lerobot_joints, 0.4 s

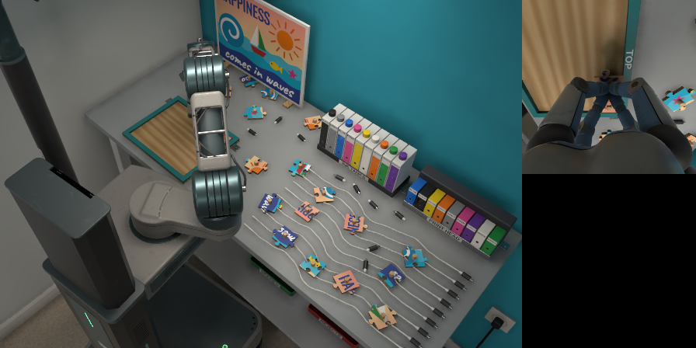R joints 67 -112 41 85 0 54 96, 443 165 50, 0 0 -100, 62 -78 0, 7, tips 0 -12 157, 12 0 157, 0 13 157, -13 0 157. Torso joints 564. Base. Camera -429 -682 1270, 51 37 -77, 60 -80 1
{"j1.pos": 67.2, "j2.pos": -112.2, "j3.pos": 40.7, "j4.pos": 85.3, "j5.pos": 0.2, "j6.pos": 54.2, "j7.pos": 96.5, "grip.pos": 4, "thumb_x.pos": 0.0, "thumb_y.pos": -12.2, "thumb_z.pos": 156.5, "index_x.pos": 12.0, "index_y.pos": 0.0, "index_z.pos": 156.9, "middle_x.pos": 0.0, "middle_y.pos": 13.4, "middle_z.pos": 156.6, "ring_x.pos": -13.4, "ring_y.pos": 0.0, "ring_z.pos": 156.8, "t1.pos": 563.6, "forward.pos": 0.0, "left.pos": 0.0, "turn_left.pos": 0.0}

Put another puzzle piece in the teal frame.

{"j1.pos": 67.2, "j2.pos": -112.2, "j3.pos": 41.0, "j4.pos": 85.4, "j5.pos": 0.1, "j6.pos": 53.7, "j7.pos": 96.5, "grip.pos": 0, "thumb_x.pos": 0.0, "thumb_y.pos": -4.2, "thumb_z.pos": 152.5, "index_x.pos": -1.9, "index_y.pos": 0.0, "index_z.pos": 149.0, "middle_x.pos": 0.0, "middle_y.pos": -0.4, "middle_z.pos": 148.8, "ring_x.pos": 1.2, "ring_y.pos": 0.0, "ring_z.pos": 148.9, "t1.pos": 563.6, "forward.pos": 0.1, "left.pos": 0.0, "turn_left.pos": 0.0}
